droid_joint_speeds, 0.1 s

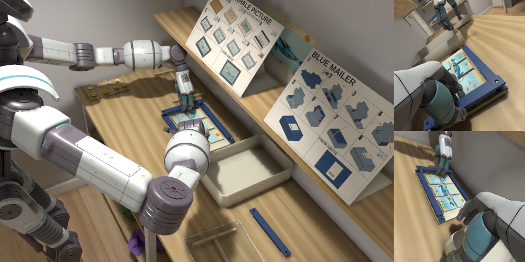R joints 82 60 -94 113 54 -41 30, 621 -193 134, -1 0 -100, 81 58 -1, 77, tips 22 9 153, 34 107 155, 9 106 155. L joints 59 27 -43 60 85 -79 -79, 767 177 55, 1 -3 -100, 4 100 -3, 21, tips 20 -37 153, 33 -78 154, 9 -78 154. Torso joints 548. Base. Camera -12 -1177 1342, 39 62 -68, 87 -50 5

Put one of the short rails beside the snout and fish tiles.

[0.00, 0.00, 0.00, 0.00, 0.00, 0.00, 0.00, 0.36, 0.000, 0.000, 0.000, 0.000, 0.000, 0.000, 0.000, 0.000, 0.000, -0.02, 0.00, 0.00, 0.00, -0.01, 0.02, -0.02, 0.95, 0.000, 0.000, 0.000, 0.000, 0.000, 0.000, 0.000, 0.000, 0.000, 0.000, 0.000, 0.000, 0.00]
